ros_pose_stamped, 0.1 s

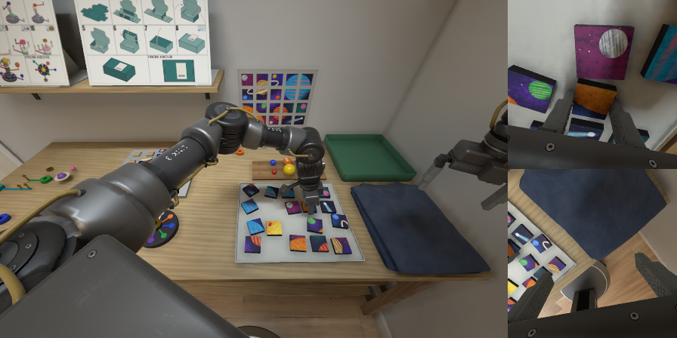R 589 -232 271, 0 0 -100, 0 -100 0, 110. L 600 60 19, 10 -18 -98, 89 45 0, 46. Base. Head 29 43. Camera 123 40 609, 64 35 -68, 48 -88 0
right_pose: {position: {x: 0.5889, y: -0.2323, z: 0.2706}, orientation: {x: 1.000, y: 0.000, z: 0.000, w: 0.000}}
right_gripper: {position: 0.1100}
left_pose: {position: {x: 0.5998, y: 0.0597, z: 0.0192}, orientation: {x: 0.521, y: 0.847, z: -0.053, w: 0.090}}
left_gripper: {position: 0.0456}
base: {forward: 0.0000, left: 0.0000, turn_left: 0.000}
head: {pan: 0.498, tilt: 0.751}

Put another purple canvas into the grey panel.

right_pose: {position: {x: 0.5890, y: -0.2325, z: 0.2705}, orientation: {x: 1.000, y: 0.000, z: 0.000, w: 0.000}}
left_pose: {position: {x: 0.5999, y: 0.0597, z: 0.0260}, orientation: {x: 0.521, y: 0.847, z: -0.053, w: 0.090}}
left_gripper: {position: 0.0424}
